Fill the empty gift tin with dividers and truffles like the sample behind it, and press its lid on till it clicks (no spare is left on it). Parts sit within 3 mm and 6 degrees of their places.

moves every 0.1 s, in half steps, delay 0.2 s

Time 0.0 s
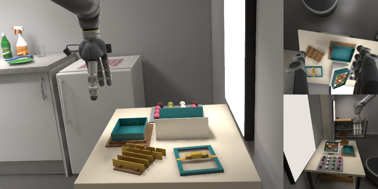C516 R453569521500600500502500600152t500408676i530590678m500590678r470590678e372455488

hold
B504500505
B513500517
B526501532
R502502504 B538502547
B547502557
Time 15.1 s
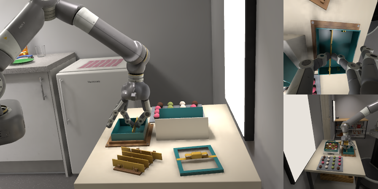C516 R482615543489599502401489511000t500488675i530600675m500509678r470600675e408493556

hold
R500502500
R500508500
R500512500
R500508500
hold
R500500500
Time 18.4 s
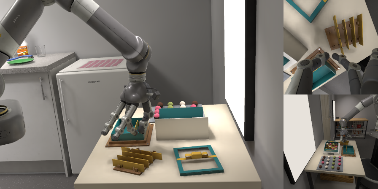C516 R486608506494600494430491429007t500484676i530624658m500514678r470624658e415479532

R503516466498478499500
R502510481498490499500
R501506494
hold
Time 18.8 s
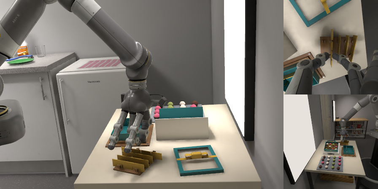C516 R488611495496600494450493414007t500484676i530625657m500514678r470625657e419479525

R500498500500500500500
hold
R500500500
hold
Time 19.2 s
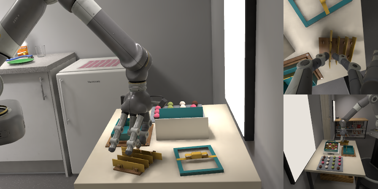C516 R488612493496600493452492412007t500484676i530625657m500514678r470625657e420479524

hold
hold
R498510499
R497520497
R499528497
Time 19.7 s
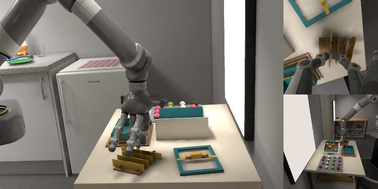C516 R488612493496600493452492412007t500484676i530625657m500514678r470625657e420479524

R499530497
R499522497
R498512499
R498506499
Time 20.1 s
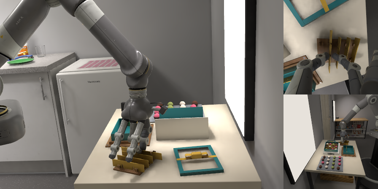C516 R488618493496600493452492412007t500484676i530625657m500514678r470625657e423482525

hold
Rm500503501
hold
Rm500504501
R500502500t500504500m500498501
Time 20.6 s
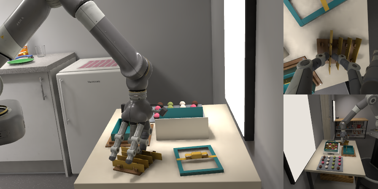C516 R488619493496600493452492412005t500484676i530625657m500512677r470625657e424482525

R501502503t500505500m500497501
R502502505m500496501
Rt500505500m500495500
R500498500t500502499i500499501m500496498r500499501
R500492500t500504498i500494505m500492496r500494505
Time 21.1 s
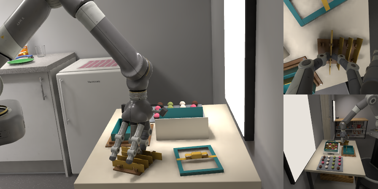C516 R488620493496600493452492412000t500487676i530625657m500511679r470625657e424483525

R500484500t500504497i500493506m500491495r500493506
R500470500t500506498i500493506m500490496r500493506
R499458502500504500500t500506498i500492506r500492506
R496452514500516500500i500492506r500492506
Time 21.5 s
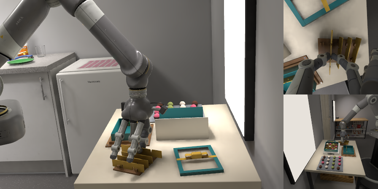C516 R488617493496600493452492412000t500488675i530620661m500509678r470620661e423482525

R492452532500526500500i500492506r500492506
R485462551500538500500i500492505r500492505
R479474565500546500500i500492505r500492505
R477486573500552500500i500493504r500493504
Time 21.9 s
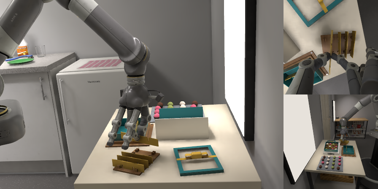C516 R486607498496600494440493421000t500489676i530611668m500509678r470611668e416477526

R478496576499554502500i500493504r500493504
R476500575499554502500
R475500577502554501500i500495502r500495502
R475500579502554501500
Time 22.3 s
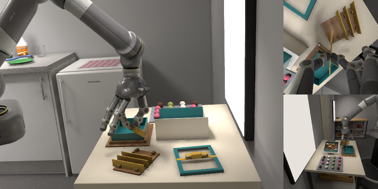C516 R482604513494600496416493446000t500489676i530603673m500509678r470603673e408477536

R476502579500554500500i500497501r500497501
R476502579500548500500i500496501r500496501
R476504575500542500500e469510534
R482512558500530500500e479510526
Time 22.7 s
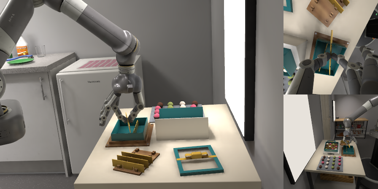C516 R476604530493600499401493486000t500489676i530598675m500509678r470598675e401480546

R489518537502518501500e490514522
R495518520502508501500e500512513
R497514505
hold
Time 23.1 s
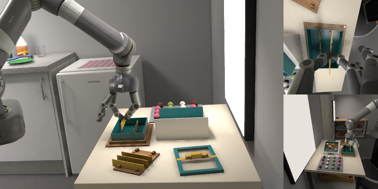C516 R472607544493600500401493511000t500489676i530594676m500509678r470594676e395483553

hold
hold
hold
hold
R502500501
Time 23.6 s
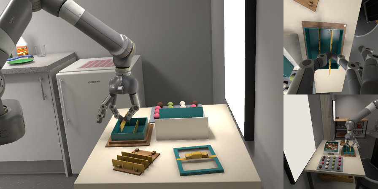C516 R472608544493600501401492511000t500489676i530594676m500509678r470594676e396484554

R504500500501500503500
R503502499502500505500
R501508498
R500510500
R500510500
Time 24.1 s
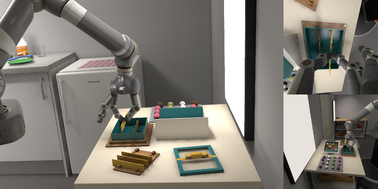C516 R472609544490600501401490511000t500489676i530594676m500509678r470594676e398484554

R500510500
R500512500
R500512500
R500510500
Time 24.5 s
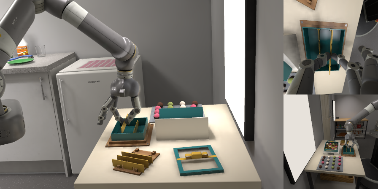C516 R472611544490600502401490511000t500489676i530594676m500509678r470594676e399485554

R500510500
R500512500
R500510500
hold
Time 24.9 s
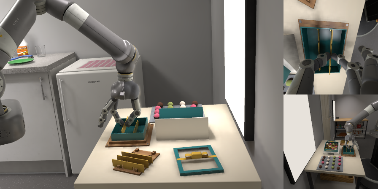C516 R472614544490599502401490511000t500489676i530594676m500509678r470594676e400487555

hold
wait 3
R500502500
R500506500
R501510498
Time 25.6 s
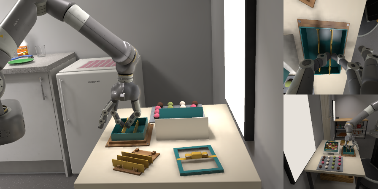C516 R472615544490600502401490511000t500489676i530594676m500509678r470594676e400487556

R501510498
R500510500
R500510500
R500508500
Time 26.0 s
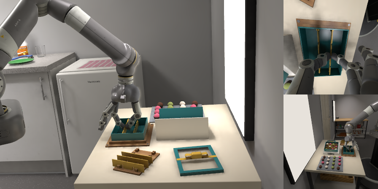C516 R472617544490600502401490511000t500489676i530594676m500509678r470594676e401488556

hold
hold
hold
hold
Rt500503499m500495498
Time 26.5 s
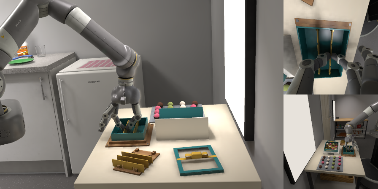C516 R472618544490600502401490511000t500489676i530594676m500509678r470594676e402489557

Rt500501500m500499500
Rt500499500m500501500
Rt500497500m500503500
Rt500496500m500503500
Rm500503500
Ri500513494r500513494
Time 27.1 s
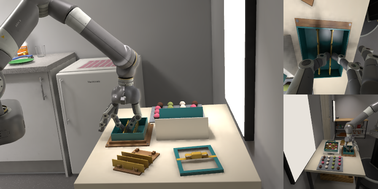C516 R472618544490600502401490511002t500487676i530594676m500512679r470594676e402489557

Ri500520490r500520490
Ri500517490r500517490
Ri500509494r500509494
R500494500
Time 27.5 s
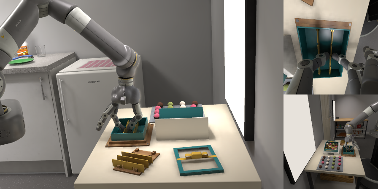C516 R472618544490600502401490511006t500484676i530609669m500514679r470609669e402489557

R500480500
R500468491500496500500t500499500i500505497r500505497
R504460473500488500500i500508494r500508494
R510462454500478500500i500508494r500508494
